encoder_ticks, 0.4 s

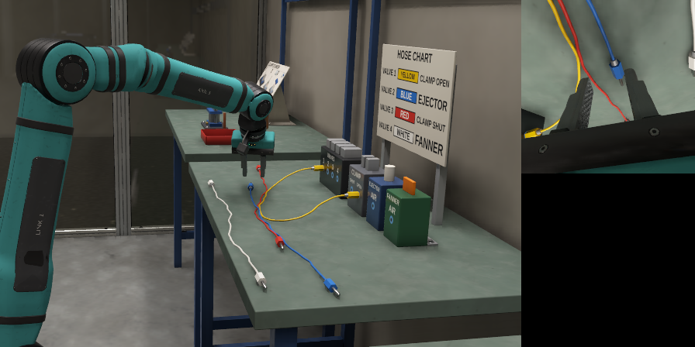R joints -54 8 97 18 57 -47, 455 633 61, -2 41 -91, -100 -5 0, 38. Camera 681 -1098 463, -12 97 -23, 99 12 3
1438,2139,3148,2254,2697,1516,38

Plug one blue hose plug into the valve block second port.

1434,2144,3148,2277,2704,1463,38
